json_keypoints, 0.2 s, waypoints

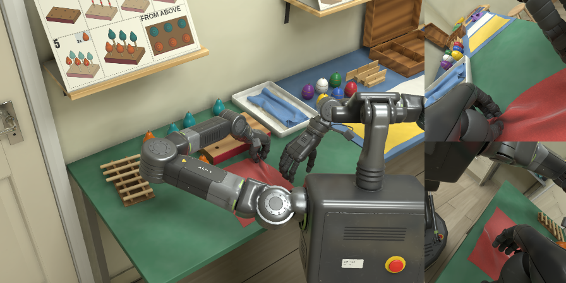R 356 115 68, 0 0 -100, -59 81 0, 60, tips 15 9 125, 21 85 126, 4 85 125, -12 85 122, -28 87 109. L 486 233 14, 2 -3 -100, -60 80 -3, 1, tips 16 -39 122, 21 -54 125, 4 -56 124, -13 -51 122, -28 -53 109. Base. Camera -764 358 1083, 78 2 -62, 3 -100 0
{"right": {"points": [356.5, 114.7, 188.3, 380.1, 82.9, 68.1, 332.6, 147.5, 68.5], "thumb": [14.8, 9.4, 124.6], "index": [20.9, 84.5, 125.8], "middle": [3.5, 84.7, 125.4], "ring": [-12.1, 85.1, 122.0], "little": [-27.8, 87.1, 109.4]}, "left": {"points": [484.3, 235.8, 133.9, 480.1, 241.2, 13.6, 492.6, 224.4, 14.3], "thumb": [15.6, -38.9, 122.4], "index": [20.9, -54.2, 124.9], "middle": [3.7, -55.5, 124.4], "ring": [-12.8, -51.3, 121.6], "little": [-27.9, -53.3, 109.4]}, "base": [0.0, 0.0, 0.000]}

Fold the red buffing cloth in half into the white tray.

{"right": {"points": [356.5, 114.8, 188.3, 380.1, 82.9, 68.1, 332.6, 147.7, 68.4], "thumb": [14.9, 9.4, 124.6], "index": [21.4, 85.2, 126.1], "middle": [3.6, 84.9, 125.4], "ring": [-12.1, 85.3, 122.0], "little": [-27.8, 87.3, 109.3]}, "left": {"points": [484.4, 236.1, 132.3, 480.3, 241.3, 12.1, 492.3, 225.3, 12.7], "thumb": [16.6, -52.3, 117.4], "index": [19.9, -44.6, 120.9], "middle": [4.8, -51.6, 122.7], "ring": [-12.8, -51.1, 121.6], "little": [-27.9, -52.5, 109.4]}, "base": [0.2, 0.0, 0.000]}
